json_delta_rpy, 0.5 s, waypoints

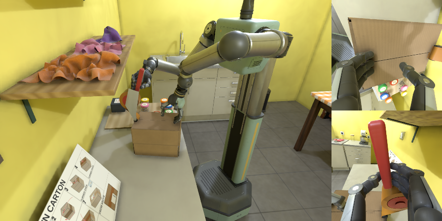R 653 -52 403, 55 83 -14, 83 -51 24, 16, tips 0 -18 145, 23 14 146, 0 16 146, -23 17 147. L 509 33 223, 29 -18 -94, 80 -50 34, 59, tips 0 39 145, 23 -38 147, 0 -38 147, -23 -38 147. Base. Camera 870 862 786, -33 -80 -50, -92 38 -1

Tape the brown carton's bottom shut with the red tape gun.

{"right": {"position": {"x": -27.9, "y": 17.1, "z": -2.6}, "rotation": {"roll": 0.4, "pitch": 2.4, "yaw": 1.8}, "grip": 0.01, "thumb": {"thumb_x": 0.0, "thumb_y": 29.1, "thumb_z": -14.8}, "index": {"index_x": 0.0, "index_y": -12.2, "index_z": -4.9}, "middle": {"middle_x": 0.0, "middle_y": -16.2, "middle_z": -6.5}, "ring": {"ring_x": 0.0, "ring_y": -22.3, "ring_z": -9.9}}, "left": {"position": {"x": 1.4, "y": 1.1, "z": -6.0}, "rotation": {"roll": -0.2, "pitch": -0.3, "yaw": 0.1}, "grip": 0.49, "thumb": {"thumb_x": 0.0, "thumb_y": 0.4, "thumb_z": 0.6}, "index": {"index_x": 0.0, "index_y": -8.0, "index_z": 0.9}, "middle": {"middle_x": 0.0, "middle_y": -1.6, "middle_z": 0.6}, "ring": {"ring_x": 0.0, "ring_y": -2.0, "ring_z": 0.7}}, "base": {"forward": -0.1, "left": -0.5, "turn_left": 0.0}}
